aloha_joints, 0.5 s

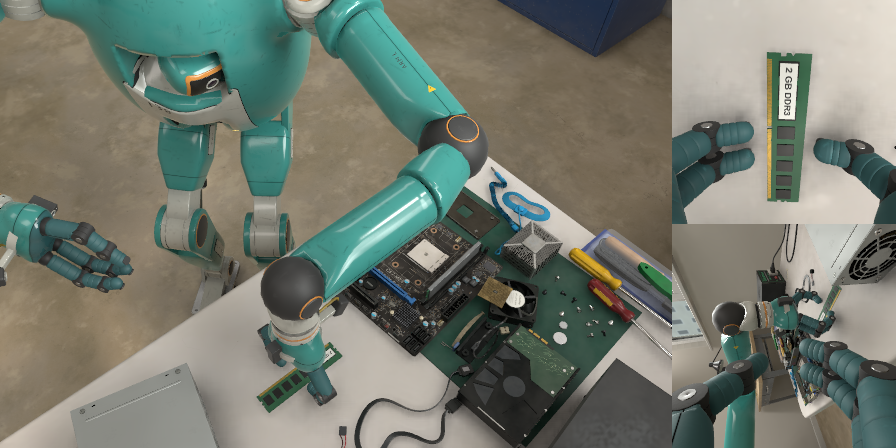R joints 98 68 -70 110 -45 19 -52, 532 27 193, 17 94 -30, -5 -30 -95, 26, tips 0 -22 145, 12 21 146, -12 21 147. L joints 86 63 -54 89 -101 90 88, 571 254 5, 0 -1 -100, 72 70 0, 44, tips 0 31 129, 12 -30 131, -12 -30 131. Torso joints 353. Camera 930 336 835, -61 -5 -79, -9 100 0
[1.508, 1.094, -0.941, 1.551, -1.763, 1.577, 1.532, 0.35, 0.000, 0.031, 0.129, 0.012, -0.030, 0.131, -0.012, -0.030, 0.131, 1.707, 1.193, -1.213, 1.923, -0.788, 0.337, -0.908, 0.20, 0.000, -0.022, 0.145, 0.012, 0.021, 0.146, -0.012, 0.021, 0.147, 0.353]

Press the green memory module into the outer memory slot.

[1.501, 1.088, -0.945, 1.546, -1.770, 1.567, 1.531, 0.34, 0.000, 0.031, 0.129, 0.012, -0.030, 0.131, -0.012, -0.029, 0.130, 1.706, 1.193, -1.213, 1.923, -0.787, 0.337, -0.908, 0.20, 0.000, -0.022, 0.145, 0.012, 0.021, 0.146, -0.012, 0.021, 0.147, 0.353]
